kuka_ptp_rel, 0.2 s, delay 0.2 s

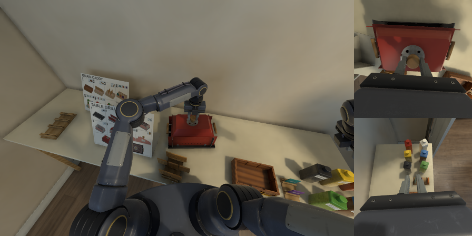R joints 6 -20 -33 106 -65 68 -100, 159 -613 397, -16 -59 -79, -96 26 0, 17. L joints -18 78 57 54 -68 90 -124, 508 -156 213, 0 0 -100, -16 -99 0, 34. Torso joints 581. Base. Camera 48 -11 790, 63 -7 -77, -11 -99 0

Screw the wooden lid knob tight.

R: PTP_REL {A1 -0.02, A2 -0.03, A3 0.06, A4 -0.11, A5 0.04, A6 0.13, A7 -0.09}
L: PTP_REL {A1 0.13, A2 0.15, A3 0.54, A4 -0.11, A5 -0.33, A6 0.26, A7 -2.20}
L: GRIP(0.0)
